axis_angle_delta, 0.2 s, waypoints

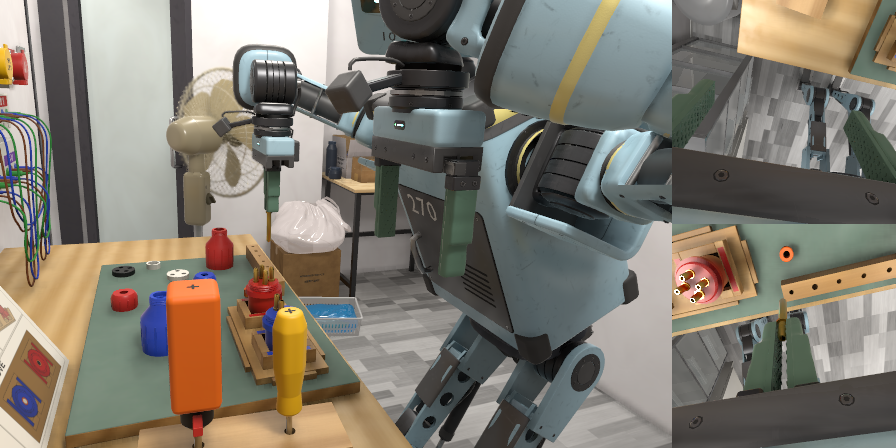R 384 -113 195, 0 -1 -100, 0 -100 1, 6. L 360 332 257, -1 0 -100, 0 -100 0, 110. Base. Camera 593 705 383, -37 -90 -25, -93 37 5

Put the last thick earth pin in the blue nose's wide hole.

right position: 1.2 12.4 0.2; rotation: 0.92 -0.38 -0.12 0.7; gripper: 0.0
left position: 0.0 0.0 -0.1; rotation: -0.84 0.54 -0.12 0.1
base: 0.0 0.0 0.0
